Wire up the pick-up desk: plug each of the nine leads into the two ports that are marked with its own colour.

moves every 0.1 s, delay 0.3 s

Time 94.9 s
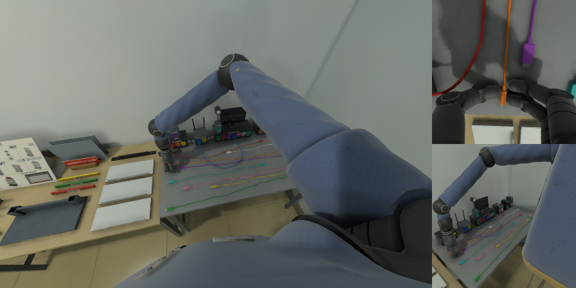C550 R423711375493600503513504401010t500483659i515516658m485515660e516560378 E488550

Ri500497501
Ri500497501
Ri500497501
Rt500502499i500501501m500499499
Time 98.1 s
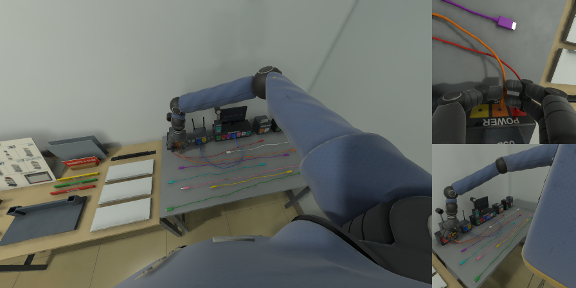C550 R433699399478598500407479470002t500487658i515510659m485512659e550572381 E488550

R497502506
R498500505
R498499504
hold
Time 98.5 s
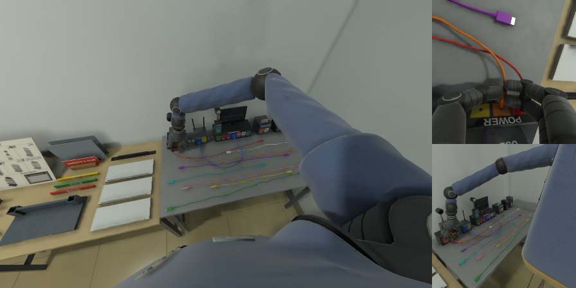C550 R432700401478598500406479474002t500487658i515510659m485512659e549574381 E488550

hold
hold
R499498503
R499497505
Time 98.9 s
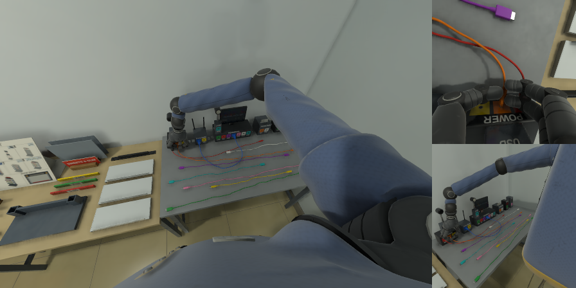C550 R432700403478598501406479474002t500487658i515510659m485512659e549574381 E488550

R498497507
R498497508
R497497509
R497498507
R497498507
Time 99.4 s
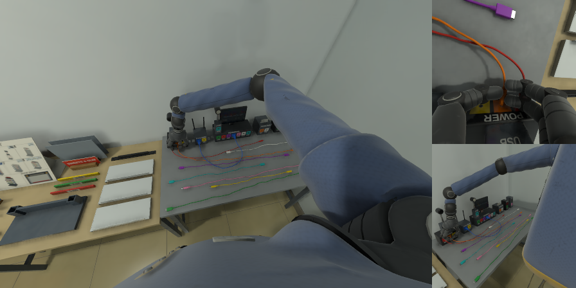C550 R432700404478598501406479474002t500487658i515510659m485512659e548574381 E488550

hold
hold
R499498503500500500500t500517489i500486493m500485492e498498500
R499498500t500507495i500496497m500494496e499497500
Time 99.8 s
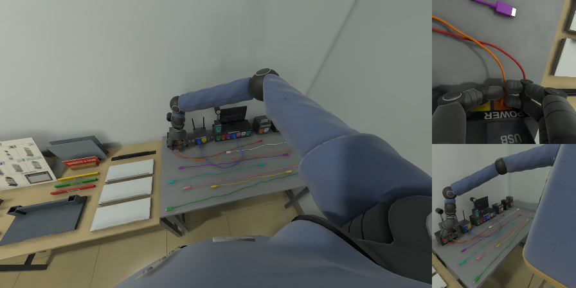C550 R432700405478598500406479474002t500487658i515510659m485512659e547574382 E488550

R499498499t500495499i500507500m500505499
Rt500491500i500511501m500509500
Rt500490501i500512502m500510501
hold
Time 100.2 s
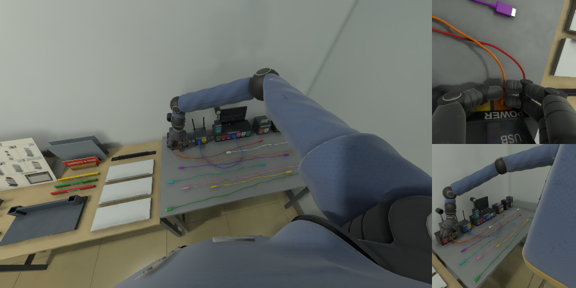C550 R432700405478598500406479474002t500486658i515510659m485512660e548574381 E488550

Rt500497501i500503501m500503501
hold
R500498498t500501500
R500494498
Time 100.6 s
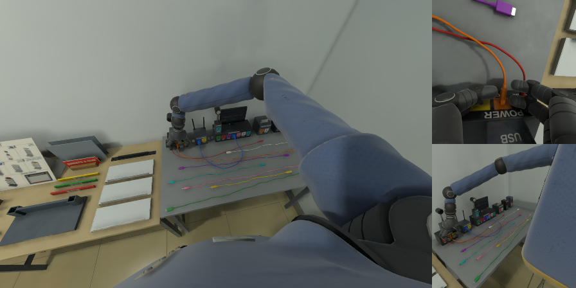C550 R432700404478598501406479474023t500477658i515522660m485522660e548574381 E488550

R500489495500500499500
R502482484501500497500
R505478470502499494500
R509479459503493492500e491479502
R511484452502486492500e492481501
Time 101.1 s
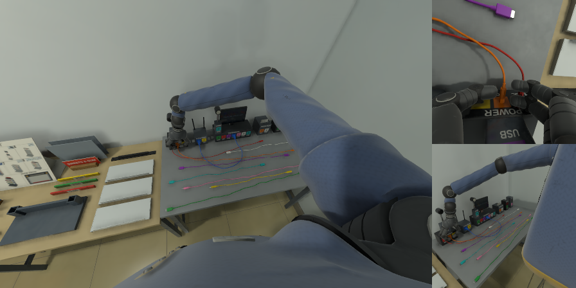C550 R432698404479598500406479474022t500477658i515522660m485522660e548572381 E488550

R515492448501476494500e496485501
R518497446500468496500e500487501
R520500446500463496500e502487501
R519498449501463497500e499487501
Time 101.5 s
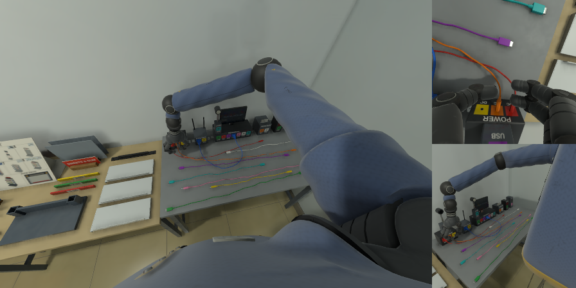C550 R436691389487599503407489465022t500477658i515522660m485522660e547565382 E488550

R519500448501463497500e495490500
R518501448501463497500
R517504451501463498500
R517513451501463498500
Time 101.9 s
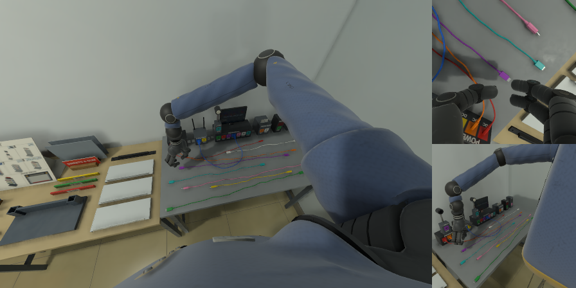C550 R444689367491600500434494425022t500477658i515522660m485522660e547557383 E488550

R516516457501466498500e487502499
R513519463501470499500e485504498
R508517473501477499500
R506512483501485499500
